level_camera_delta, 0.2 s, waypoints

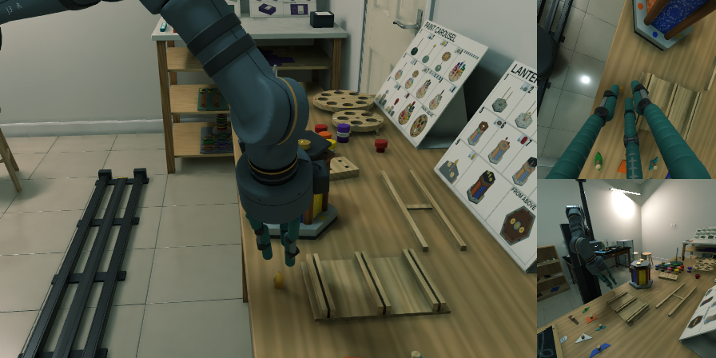R 21 464 712, 7 91 42, 35 -41 84, 28. Base. Camera 1360, 0 43 90, 100 0 0

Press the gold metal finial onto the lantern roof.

R501505502479499508500 B500500500
